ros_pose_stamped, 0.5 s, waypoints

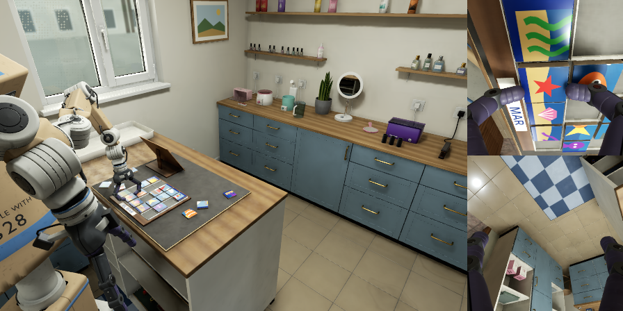R 439 -133 1249, 27 11 -96, -39 92 0, 126, tips 0 -74 146, 0 74 147. L 6 518 873, 18 -10 -98, 51 86 0, 42, tips 0 29 131, 0 -29 131. Base. Camera 703 -439 1675, -18 86 -47, 98 20 0
right_pose: {position: {x: 0.4390, y: -0.1334, z: 1.2491}, orientation: {x: -0.198, y: 0.969, z: 0.029, w: 0.144}}
right_gripper: {position: 0.1261}
right_thumb: {thumb_x: 0.0000, thumb_y: -0.0744, thumb_z: 0.1461}
right_index: {index_x: 0.0000, index_y: 0.0737, index_z: 0.1467}
left_pose: {position: {x: 0.0064, y: 0.5178, z: 0.8726}, orientation: {x: 0.261, y: 0.960, z: -0.026, w: 0.102}}
left_gripper: {position: 0.0423}
left_thumb: {thumb_x: 0.0000, thumb_y: 0.0295, thumb_z: 0.1310}
left_index: {index_x: 0.0000, index_y: -0.0294, index_z: 0.1314}
base: {forward: 0.0000, left: 0.0000, turn_left: 0.000}

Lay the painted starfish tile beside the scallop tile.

right_pose: {position: {x: 0.4389, y: -0.1335, z: 1.2491}, orientation: {x: -0.198, y: 0.969, z: 0.029, w: 0.143}}
right_index: {index_x: 0.0000, index_y: 0.0736, index_z: 0.1467}
left_pose: {position: {x: 0.0064, y: 0.5178, z: 0.8729}, orientation: {x: 0.261, y: 0.960, z: -0.026, w: 0.102}}
left_gripper: {position: 0.0508}
left_thumb: {thumb_x: 0.0000, thumb_y: 0.0347, thumb_z: 0.1311}
left_index: {index_x: 0.0000, index_y: -0.0334, index_z: 0.1319}
base: {forward: -0.0001, left: 0.0001, turn_left: 0.000}
